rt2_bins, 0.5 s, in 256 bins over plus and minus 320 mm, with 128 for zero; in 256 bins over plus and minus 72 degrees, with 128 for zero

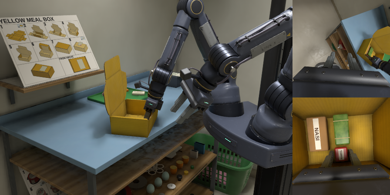R 439 -196 842, 27 -15 -95, -49 -87 0, 47. L 456 175 1015, 42 -38 -82, 0 -91 42, 40. Base. Camera 815 947 1346, -30 -90 -31, -95 31 1

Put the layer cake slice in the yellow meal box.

0 127 127 154 128 128 128 140 128 128 128 128 128 128 163 128 128 128
